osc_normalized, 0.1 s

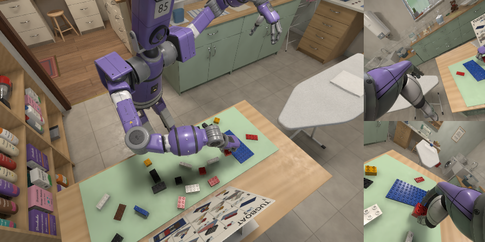R 565 18 941, 0 0 -100, 45 89 0, 26, tips 15 25 124, 23 66 125, 6 66 125, -10 42 56. L 402 420 1299, 0 0 -100, -100 0 0, 96, tips 15 12 123, 21 -106 124, 4 -106 125, -13 -107 122. Base. Camera 733 -429 1729, -45 42 -79, 71 71 -3

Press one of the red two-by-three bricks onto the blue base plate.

[0.058, 0.118, -0.027, 0.003, -0.002, 0.087, 0.77, 0.000, 0.000, 0.000, 0.000, 0.000, 0.000, 0.000, 0.000, 0.000, 0.000, 0.000, 0.000, 0.000, 0.000, 0.000, 0.000, 0.000, 0.000, -1.00, 0.000, 0.000, 0.000, 0.000, 0.000, 0.000, 0.000, 0.000, 0.000, 0.000, 0.000, 0.000, 0.000, 0.000, 0.000]
